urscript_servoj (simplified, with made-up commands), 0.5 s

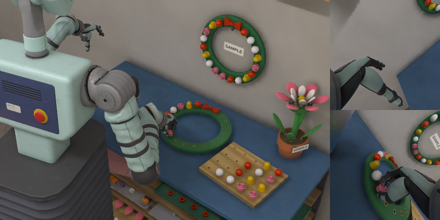R joints 0 19 -19 107 5 -75 63, 419 -257 731, 9 -12 -99, 96 -24 12, 15, tips 12 25 104, 25 51 105, 6 54 105. L joints 36 17 -12 107 41 -97 47, 570 146 971, 25 -5 -97, -95 16 -26, 81, tips 13 10 103, 18 -89 104, 3 -90 105. Torso joints 272. Base. Camera -930 -814 2021, 72 31 -63, 39 -92 0
right: servoj([-0.0031, 0.3360, -0.3375, 1.8670, 0.0816, -1.3096, 1.1077])
right: rq_move(207)
right: set_thumb([0.012, 0.025, 0.104])
right: set_index([0.025, 0.051, 0.105])
right: set_middle([0.006, 0.054, 0.105])
left: servoj([0.6240, 0.2918, -0.2031, 1.8747, 0.7107, -1.6844, 0.8203])
left: rq_move(0)
left: set_thumb([0.013, 0.010, 0.103])
left: set_index([0.018, -0.089, 0.104])
left: set_middle([0.003, -0.090, 0.105])
set_torso([0.272])
set_base([0.000, 0.000, 0.0000])

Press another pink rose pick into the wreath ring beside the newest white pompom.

right: servoj([-0.0302, 0.3060, -0.2640, 1.9852, 0.1353, -1.4487, 1.1052])
right: rq_move(91)
right: set_thumb([0.013, 0.008, 0.104])
right: set_index([0.022, 0.071, 0.105])
right: set_middle([0.006, 0.073, 0.105])
left: servoj([0.6221, 0.2915, -0.2040, 1.8763, 0.7093, -1.6839, 0.8206])
set_base([0.000, 0.000, -0.0004])
